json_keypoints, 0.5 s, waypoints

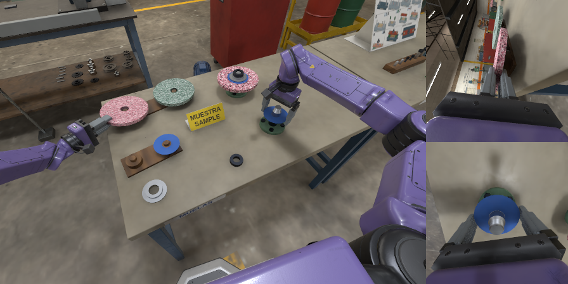R 556 -401 62, 0 0 -100, 88 47 0, 92. L 720 207 47, 65 -75 -12, -8 9 -99, 13. Base. Head -17 52. Camera 122 -22 570, 58 -18 -79, -29 -96 0
{"right": {"points": [556.0, -400.2, 182.2, 506.4, -427.2, 62.5, 604.9, -374.1, 62.0]}, "left": {"points": [641.3, 296.8, 61.3, 718.5, 208.7, 30.4, 721.2, 205.8, 63.1]}, "base": [0.0, 0.0, 0.000], "head": [-0.295, 0.913]}

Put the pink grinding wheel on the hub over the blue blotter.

{"right": {"points": [537.6, -399.4, 242.4, 487.0, -427.0, 122.7, 587.3, -372.8, 122.1]}, "left": {"points": [628.6, 246.2, 146.9, 699.6, 151.5, 124.7, 700.9, 149.9, 145.1]}, "base": [0.1, 0.0, 0.000], "head": [-0.292, 0.912]}
